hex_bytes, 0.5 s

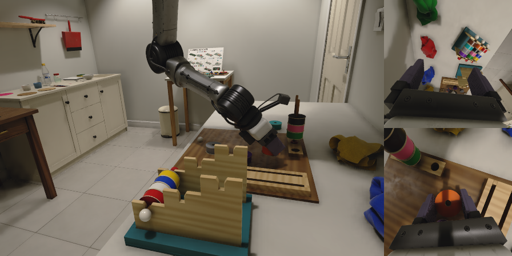R 212 290 611, 63 77 13, 20 0 -98, 50. L 138 -46 4, 0 100 0, -95 0 32, 94. Base. Camera 356, -2 35 94, 100 6 0

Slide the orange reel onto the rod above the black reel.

C715BC6C98008008007E9800800800800800800000800800800
